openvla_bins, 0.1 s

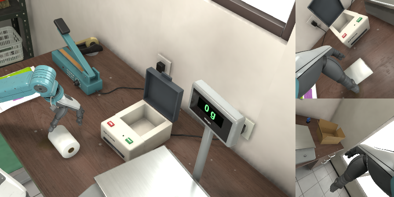R -238 211 625, -8 75 66, 89 36 -30, 96, tips 15 -12 123, 21 106 124, 4 106 125. L -285 93 1232, -27 82 50, -72 18 -67, 96, tips 15 11 123, 21 -103 125, 4 -105 125. Camera 1016, 8 -75 -66

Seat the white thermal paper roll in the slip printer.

128 128 128 128 128 128 255 128 128 128 128 128 128 128 128 128 127 130 129 128 128 128 255 128 128 128 128 128 128 128 129 128
